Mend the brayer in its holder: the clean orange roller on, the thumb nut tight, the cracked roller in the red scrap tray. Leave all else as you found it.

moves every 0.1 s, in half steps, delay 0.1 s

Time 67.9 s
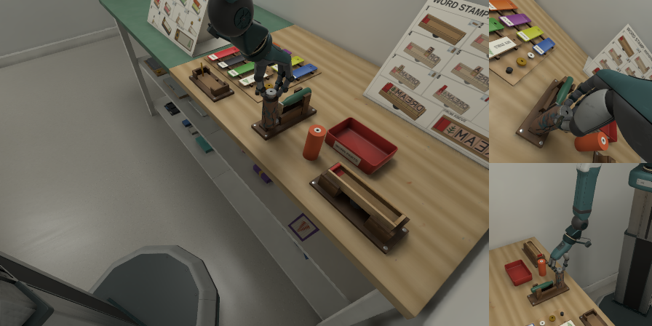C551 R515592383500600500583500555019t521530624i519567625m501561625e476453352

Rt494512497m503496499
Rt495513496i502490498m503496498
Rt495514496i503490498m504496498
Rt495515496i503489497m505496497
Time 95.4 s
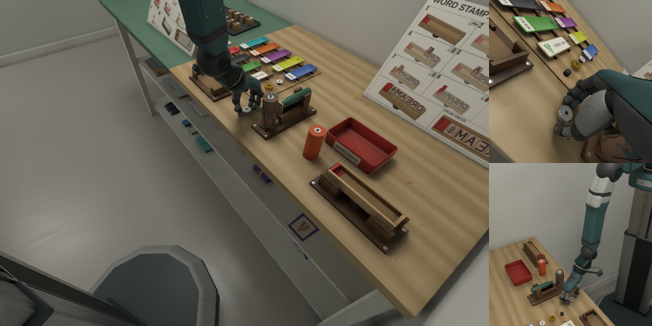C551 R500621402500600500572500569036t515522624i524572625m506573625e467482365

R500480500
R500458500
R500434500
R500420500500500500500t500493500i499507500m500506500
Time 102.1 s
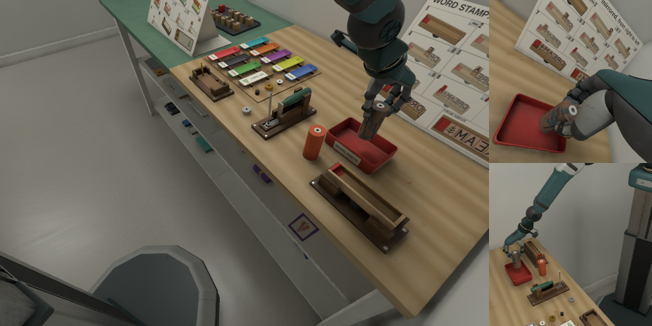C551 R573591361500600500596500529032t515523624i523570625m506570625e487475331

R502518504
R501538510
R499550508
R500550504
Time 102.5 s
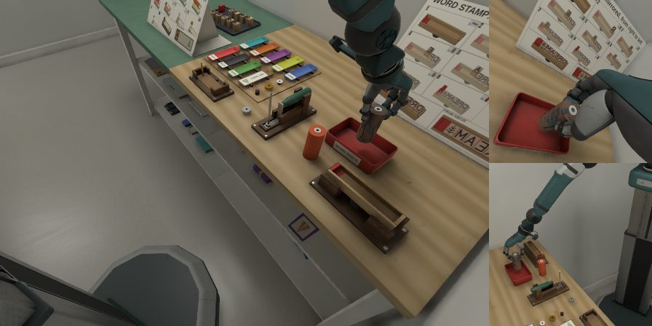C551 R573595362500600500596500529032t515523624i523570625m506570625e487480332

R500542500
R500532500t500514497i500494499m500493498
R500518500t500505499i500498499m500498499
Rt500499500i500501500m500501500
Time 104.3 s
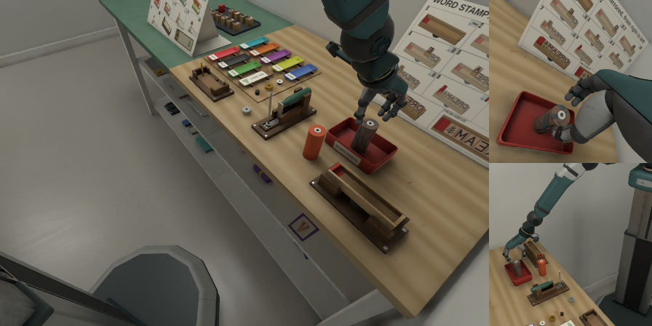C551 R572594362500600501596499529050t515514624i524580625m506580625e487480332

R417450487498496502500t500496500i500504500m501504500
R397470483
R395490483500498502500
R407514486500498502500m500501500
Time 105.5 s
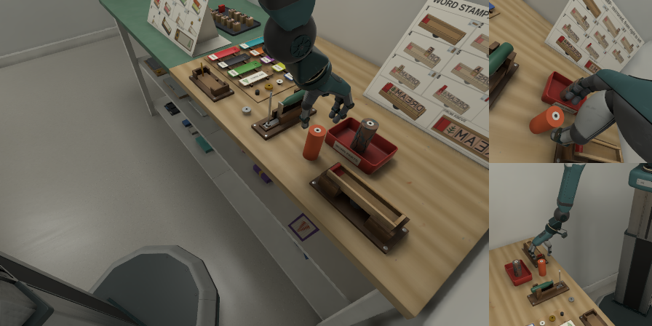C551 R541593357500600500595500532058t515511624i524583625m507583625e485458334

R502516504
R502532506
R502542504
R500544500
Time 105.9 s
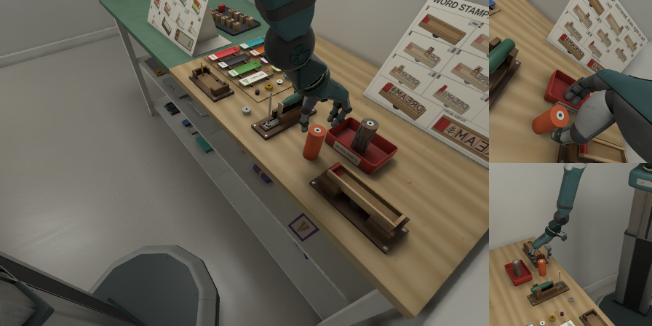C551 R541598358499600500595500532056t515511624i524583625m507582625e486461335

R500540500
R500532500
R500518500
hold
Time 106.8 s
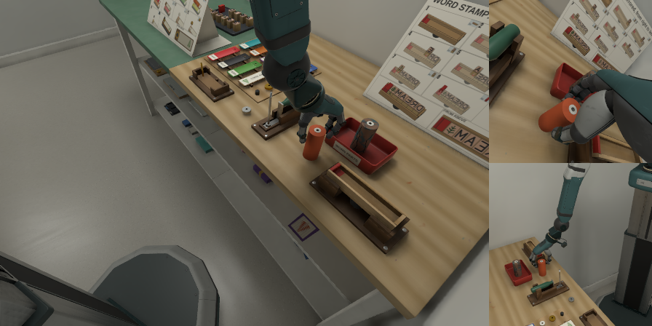C551 R541606358500600500595500532048t515514624i524578625m507577625e486470335

Rt500504500
Rt500504500i500497500
Rt501500500i500500501
Rt501504499i500498499m500497499
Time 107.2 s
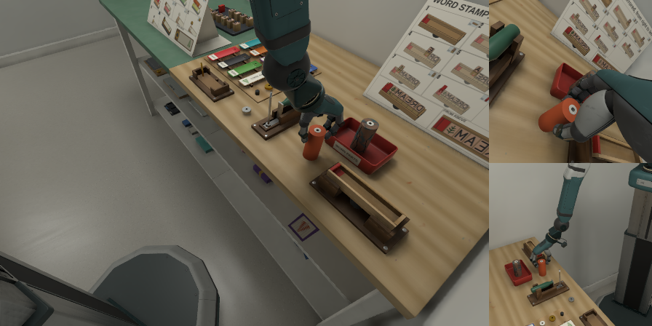C551 R541606358500600500595500532039t515519624i524573625m507573625e486470335

Rt501511498i499494499m500494498
Rt501517497i499491498m500491498
Rt501518496i499491498m499491497
hold
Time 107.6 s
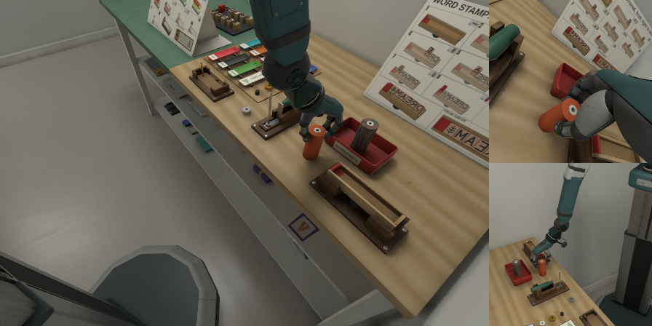C551 R541606358500600500595500532033t516523624i523570625m507571625e486470335

Rt501517496i499490498m499490497
hold
hold
R500480500
R500460500
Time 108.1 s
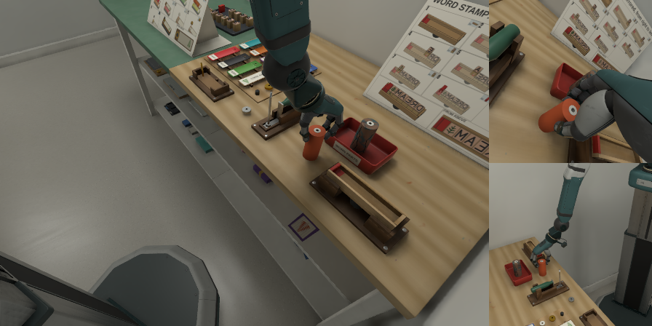C551 R541604358500600500595500532032t516522624i524569625m506570625e486469335

R500438500
R498424500
R498410502
R496402506500498500500
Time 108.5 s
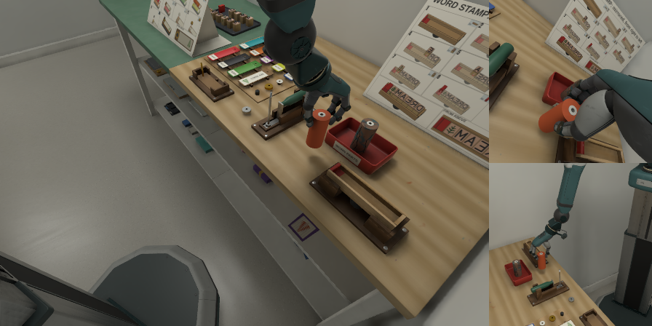C551 R541591358500600501595500532032t516522624i524569625m506570625e485459334

R483404517498494500500
R468414530498492502500
R449442549500488502500
R432470564500482500500
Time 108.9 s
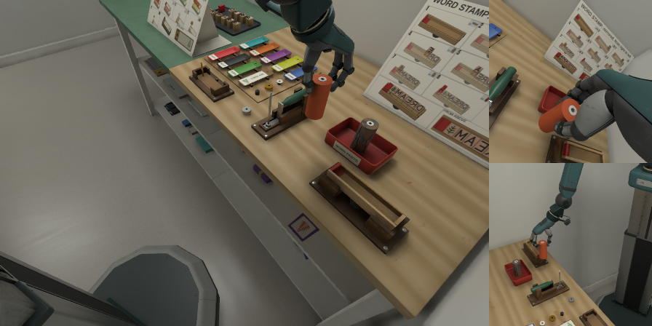C551 R534571364500600500592500538032t516522624i524569625m506570625e478437337

R425486571500480500500
R427490571500480502500t500518495i499492498
R436494562500484502500
R449498551500486500500
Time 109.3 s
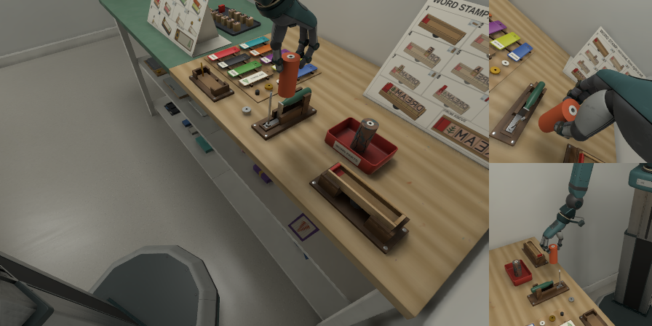C551 R521569377500600500587500550032t515523624i524569625m506570625e473434343

R466510534500490500500
R481520517
R494518508
R498508504
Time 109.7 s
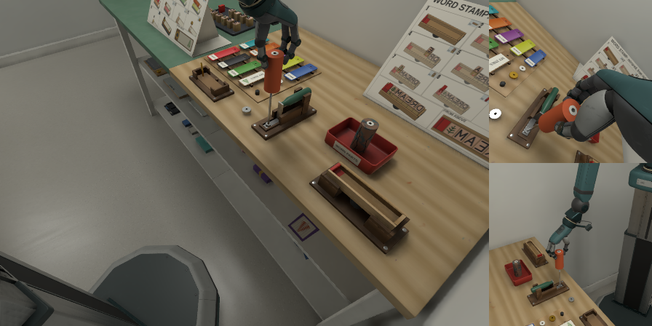C551 R515572382500600500584500555032t515523624i523569625m506570625e470435348

R498502502500500500500
hold
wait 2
R500500500
R500502502
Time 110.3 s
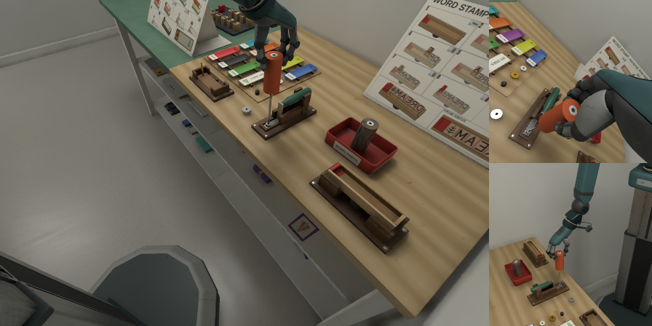C551 R515573383500600500584500555032t515523624i523569625m506570625e471436349

R502506502
R502508502
R500508500
R498508500
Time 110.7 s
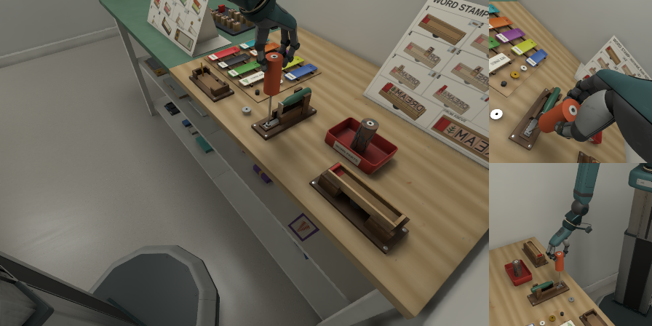C551 R515574383500600500584500555032t515523624i523569625m506570625e471437349

R498510500
R500510500
R500508500
R500508500
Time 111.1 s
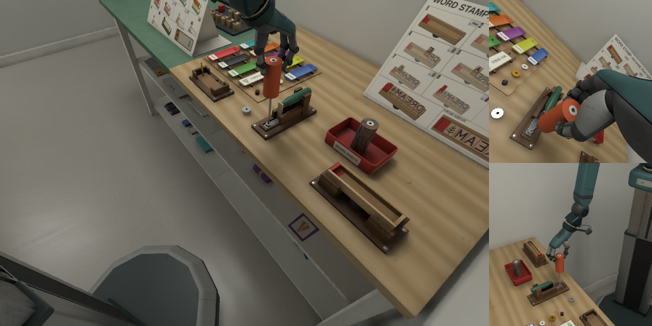C551 R515576383500600500584500555032t515523624i523569625m506570625e472439350

R500508500
R500508500
R500510500
R500510500
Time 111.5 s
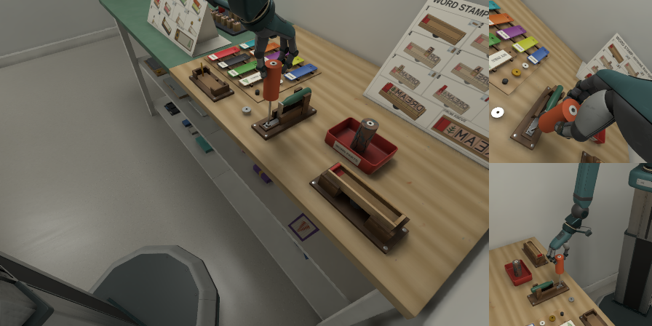C551 R515578383500600500584500555032t515523624i523569625m506570625e472441350

R500506500
hold
hold
hold
R500518500
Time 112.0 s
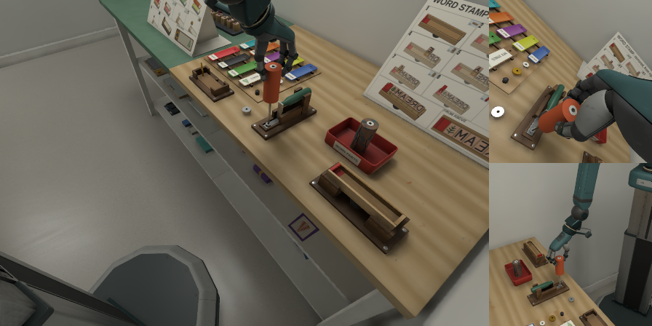C551 R515579383500600500584500555032t515523624i523569625m506570625e473442351

R500538500
R500552500
R500558498
R498560498
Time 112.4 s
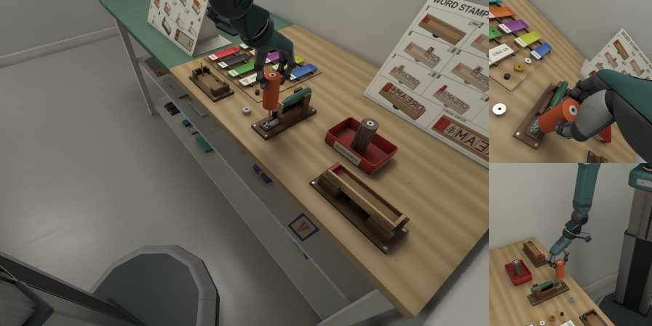C551 R515586383499600500584500555032t515523624i523569625m506570625e474448352

R498556500
R500544500
R500530500t501513497i499493498m501493498
R500514498t500505499i500498499m500498499
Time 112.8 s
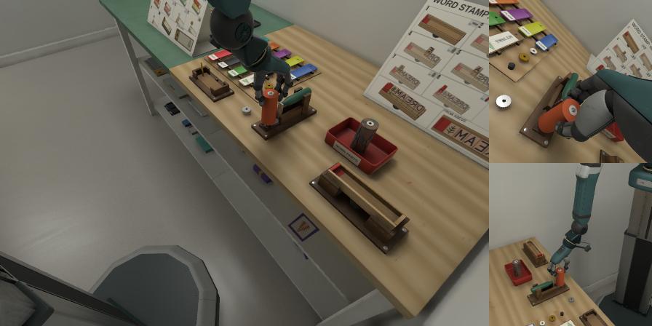C551 R515598383499600500584500555032t515523624i523569625m506570625e476460353

Rt500499500i500501500m500501500
Rt500497500i500503500m499503500
Rt500495500i500505500m500505500
Rt500493500i500509500m500508500
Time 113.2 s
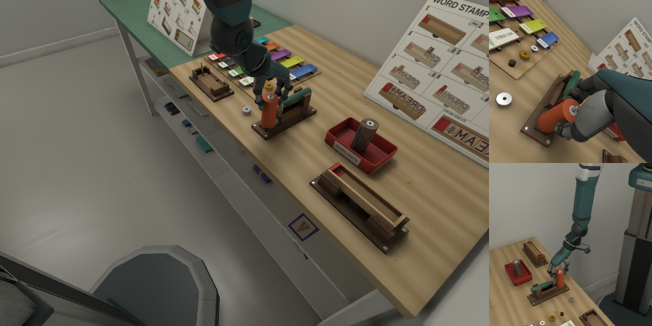C551 R515600383500600500584500555037t515520624i524572625m506572625e477462353

Ri500507500
Rt500497500
Rm500501500
hold
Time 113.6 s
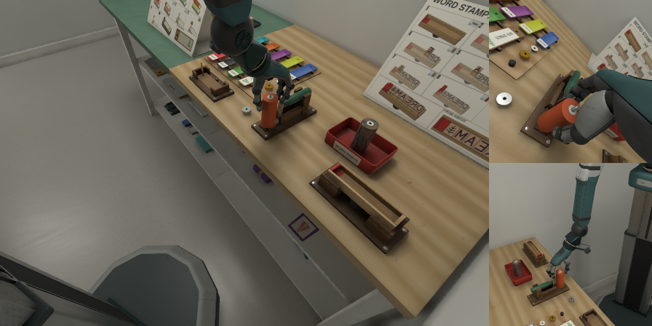C551 R515600383500600500584500555050t515514624i524579625m506580625e477462353

hold
R500482500
R500460500
R500440502
R496430506500498500500
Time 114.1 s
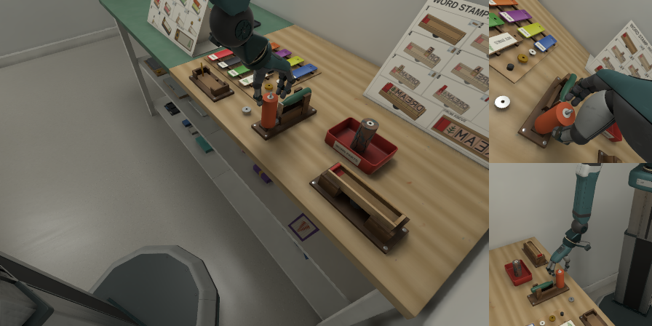C551 R515595383500600500584500555050t515514624i524579625m506580625e476458353

R478438525500492500500
R461454548500486502500t500505500i500496500m501495500
R450482565500482502500
R443510573500482500500i500496500
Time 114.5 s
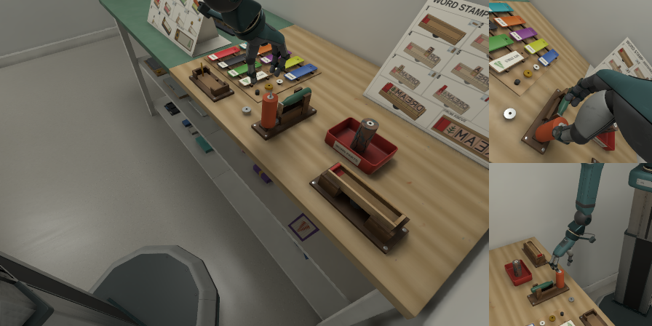C551 R509583390500600500580500560046t515516624i524578625m506577625e471446355

R452546561500484500500i500499500m500499500
R465570546500488500500t501509499i500497500m499497499
R478586527t500502500i500499500m500499500
R489590511t501508499i500496500m500495499
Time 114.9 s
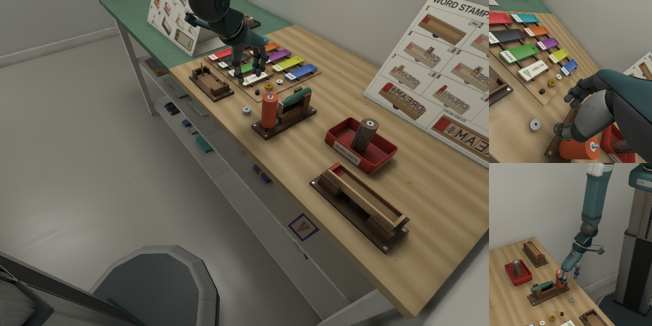C551 R500596401500600500573501569035t515523623i524574625m506573625e467458364

R498584502500500500500t500496501i500500501m500501501
R500570500
R500552500
R498536500
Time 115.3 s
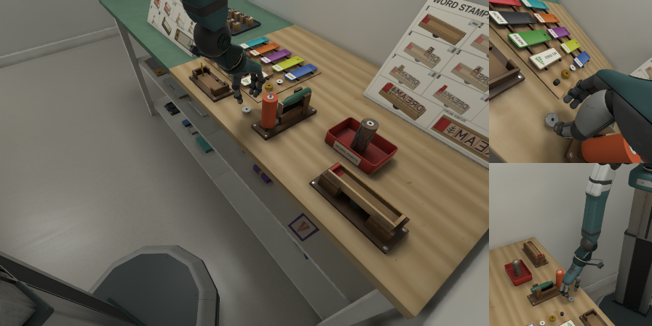C551 R500611402499600500572501569038t515521624i524574626m506574625e468470365

R498520500
hold
hold
hold
R502510498t500503500i500497500m500498500
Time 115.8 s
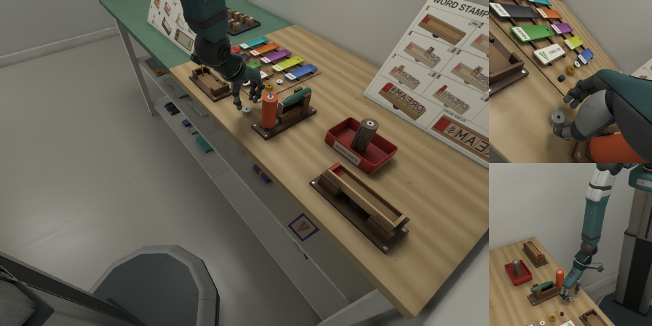C551 R500614402499600500572501569039t515520624i524574626m506574625e467476365

R502520498t500508499i500495499m500496499
R500526500t500504499i500497499m500498499
R498524500t500499500i500501500m500499500
R500518500m500501501
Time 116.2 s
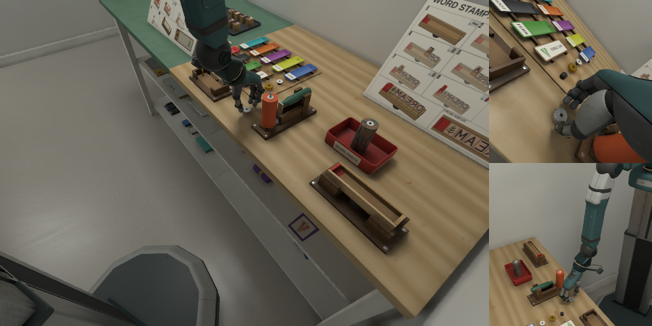C551 R500618402499600500573501569031t515525624i524570625m506571625e467480365

R500512500
hold
hold
Rt500505501i500494500m500494500
